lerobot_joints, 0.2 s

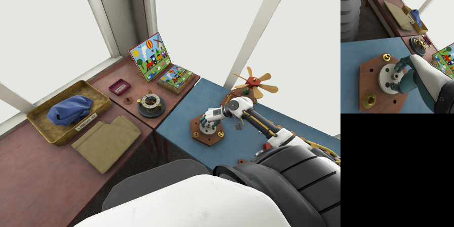R joints -15 53 107 82 -62 -61, 328 -355 61, 2 0 -100, 43 90 1, 39, tips 14 19 125, 24 73 125, 6 74 125, -10 40 61, -22 41 54. Torso joints 442. Base. Camera 57 -29 732, 52 -18 -83, -32 -95 0
{"j1.pos": -15.4, "j2.pos": 53.3, "j3.pos": 106.6, "j4.pos": 82.3, "j5.pos": -62.5, "j6.pos": -60.6, "grip.pos": 41, "thumb_x.pos": 14.5, "thumb_y.pos": 19.1, "thumb_z.pos": 124.6, "index_x.pos": 23.7, "index_y.pos": 73.1, "index_z.pos": 125.1, "middle_x.pos": 6.4, "middle_y.pos": 73.9, "middle_z.pos": 125.3, "ring_x.pos": -9.7, "ring_y.pos": 40.4, "ring_z.pos": 61.2, "little_x.pos": -22.3, "little_y.pos": 40.6, "little_z.pos": 54.0, "t1.pos": 441.9, "forward.pos": 0.0, "left.pos": 0.0, "turn_left.pos": 0.0}

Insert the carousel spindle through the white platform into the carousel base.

{"j1.pos": -15.4, "j2.pos": 53.3, "j3.pos": 106.6, "j4.pos": 82.4, "j5.pos": -62.5, "j6.pos": -60.6, "grip.pos": 42, "thumb_x.pos": 14.5, "thumb_y.pos": 18.6, "thumb_z.pos": 124.6, "index_x.pos": 23.7, "index_y.pos": 74.5, "index_z.pos": 125.0, "middle_x.pos": 6.0, "middle_y.pos": 74.3, "middle_z.pos": 125.3, "ring_x.pos": -9.8, "ring_y.pos": 40.5, "ring_z.pos": 63.5, "little_x.pos": -21.3, "little_y.pos": 39.5, "little_z.pos": 57.0, "t1.pos": 441.9, "forward.pos": 0.0, "left.pos": 0.0, "turn_left.pos": 0.0}
